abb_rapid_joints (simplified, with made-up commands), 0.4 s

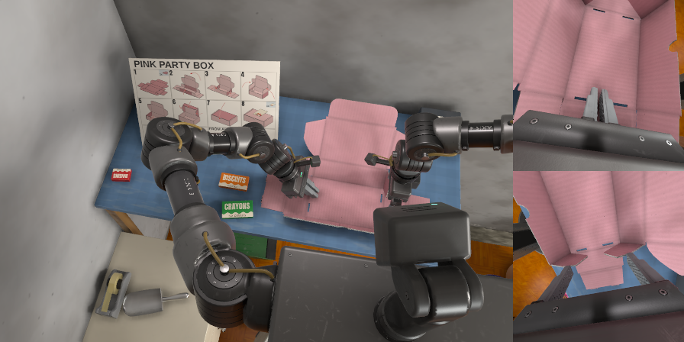R joints 94 11 -114 105 -67 -1 -85, 458 -86 95, -1 0 -100, 100 -4 -1, 98. L joints 74 37 -110 99 -33 4 -128, 468 119 18, -4 -59 -80, -100 8 -1, 6. Torso joints 792. Base. Camera -80 164 1194, 45 10 -89, 16 -99 -3
T_ROB_R: MoveAbsJ [94.1,10.5,-113.6,104.6,-66.8,-1.3,-84.8], v10, fine, tool0;
T_ROB_R: g_MoveTo 98.4;
T_ROB_L: MoveAbsJ [74.3,36.9,-110.0,99.2,-32.8,4.4,-127.8], v10, fine, tool0;
T_ROB_L: g_MoveTo 6.1;
Set_torso [792.3];
Set_base [0.0,0.0,0.0];

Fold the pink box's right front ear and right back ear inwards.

T_ROB_R: MoveAbsJ [93.2,10.4,-113.9,104.7,-66.6,-2.2,-84.3], v30, fine, tool0;
T_ROB_R: g_MoveTo 109.4;
T_ROB_L: MoveAbsJ [73.4,35.9,-110.6,97.6,-32.9,4.2,-128.2], v20, fine, tool0;
T_ROB_L: g_MoveTo 8.0;
Set_torso [791.2];
